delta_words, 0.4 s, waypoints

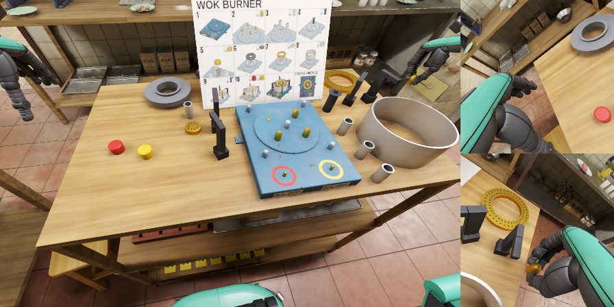R 553 303 543, 0 100 -1, -4 1 100, 9, tips 15 33 124, 23 58 125, 5 58 125, -10 41 57, -22 41 52. L -374 244 337, 0 100 0, 18 0 -98, 96, tips 15 12 123, 21 -106 124, 4 -106 125, -13 -107 122, -28 -104 102. Base. Head -10 42. Camera 423, 2 78 63, 100 -3 0

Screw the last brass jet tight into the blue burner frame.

R left 83 up 30 near 19 ccw 23 close 9t502521492i498489496m500490496r499502499l500500500 L right 0 B500500500
